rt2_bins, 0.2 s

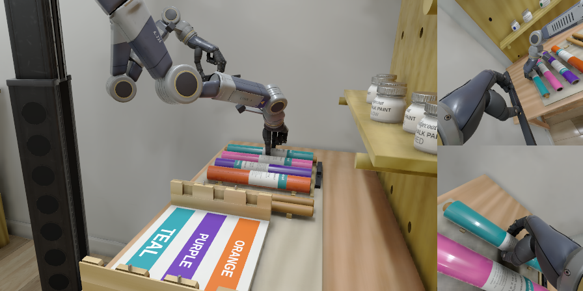R 562 56 43, 1 3 -100, 41 91 3, 38, tips 15 21 124, 23 73 125, 7 73 125, -10 40 63, -21 40 57. L 374 202 294, 17 -6 -98, -92 35 -18, 42, tips 15 -19 124, 24 -75 126, 6 -75 125, -10 -43 55, -22 -42 50. Base. Camera 242 -980 395, 13 95 -29, 99 -13 2

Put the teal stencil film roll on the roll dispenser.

0 128 128 153 128 128 128 195 128 128 128 128 127 128 128 128 128 128 128 127 128 128 127 128 128 128 128 128 128 183 128 128 128 128 128 128 128 128 128 128 128 128 128 128 128 128 128 128
